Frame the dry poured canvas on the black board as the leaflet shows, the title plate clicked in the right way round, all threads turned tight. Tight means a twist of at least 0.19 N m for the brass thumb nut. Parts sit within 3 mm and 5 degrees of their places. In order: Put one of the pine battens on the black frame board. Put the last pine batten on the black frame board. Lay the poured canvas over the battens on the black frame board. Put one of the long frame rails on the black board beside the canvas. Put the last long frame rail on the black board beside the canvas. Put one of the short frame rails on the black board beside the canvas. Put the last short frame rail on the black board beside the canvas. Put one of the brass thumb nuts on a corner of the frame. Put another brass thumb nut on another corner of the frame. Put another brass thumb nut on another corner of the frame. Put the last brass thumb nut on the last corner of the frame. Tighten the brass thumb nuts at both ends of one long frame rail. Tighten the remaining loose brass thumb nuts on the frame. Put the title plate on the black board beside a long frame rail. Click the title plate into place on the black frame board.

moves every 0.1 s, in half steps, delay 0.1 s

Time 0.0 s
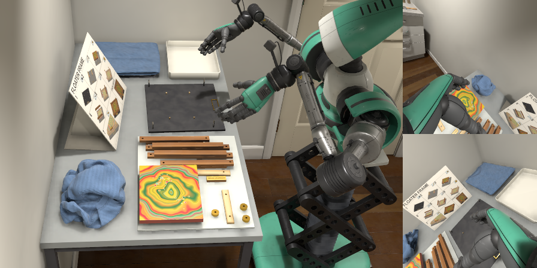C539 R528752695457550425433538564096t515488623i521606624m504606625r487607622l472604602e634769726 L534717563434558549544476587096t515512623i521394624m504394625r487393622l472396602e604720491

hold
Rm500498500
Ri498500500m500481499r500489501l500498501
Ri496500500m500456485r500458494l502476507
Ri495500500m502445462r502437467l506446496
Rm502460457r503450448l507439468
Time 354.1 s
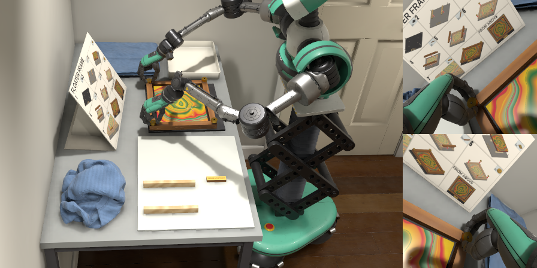C539 R465810724500600499400500502016t515530624i524560625m506562625r490542556l478541551e551745783 L474812651500600499599500489016t516469624i524438625m506438625r490459556l478458551e562759593

R502496502500538500500 L500496500502538500500
R502496500502514500500
hold
R500496502500500500500
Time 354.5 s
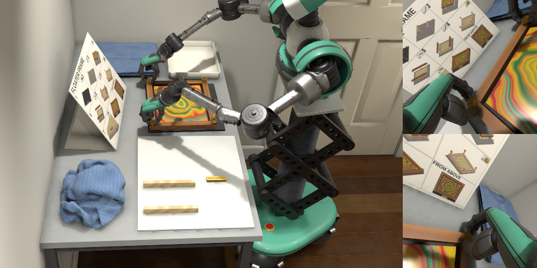C539 R465810724500600500403500526016t514530624i524560625m506563625r490542556l478541551e548746779 L474812652500600499594500467016t516469624i524439626m506438625r490457556l478458551e563757590

R500498502498504500500 L502498500500504500500
R502498502500520500500 L502498500500528500500
R502496500500538500500t506525491m499486494r500501499 L502498500500552500500
R500496500500548500500 L502498500500562500500t500477491
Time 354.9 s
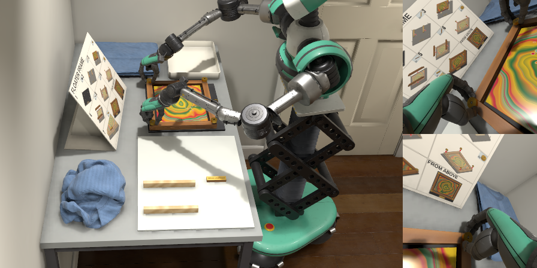C539 R465810725500600499406500535016t514530624i524559625m506563625r490542556l478541551e548746778 L474812652500600499589499454016t516469624i524438626m506438625r490457556l478458551e563757590

R500496500500550500500 L502498498500566500500
R502498502500550500500e476502461 L502498498500566500500
R502498502500546500500t507525491i498490496m500485493 L502498500500560502500
R502498500502528498500 L502496500500538502500
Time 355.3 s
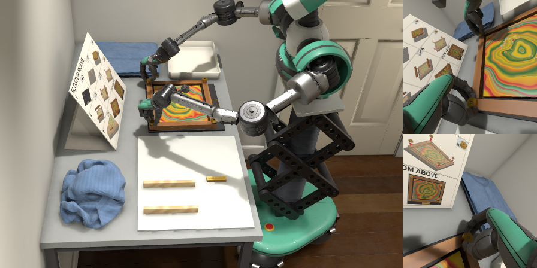C539 R464810725500600499425500567016t513530624i524559625m506563626r490543556l478541551e544748770 L474812651500600499558499418016t516469624i524438626m506438625r490457556l478458551e561756593

L502496500500514500500
R502496500500502500500t509525491
hold
Rt510525491
hold
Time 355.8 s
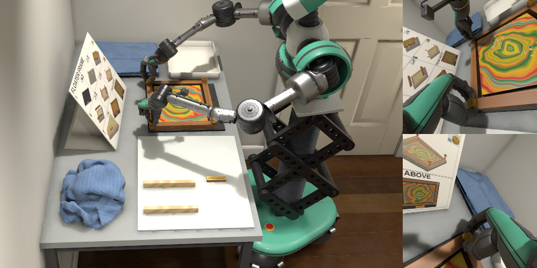C539 R464810725500600499431501572016t513530624i524558625m507563626r490543556l478541551e542748767 L474812651500600499548499412016t516469624i524438626m506438626r490457556l478458551e559757596

R504496499
R504494499 L504496497
hold
Rt510525490m498483492 Lt499477491
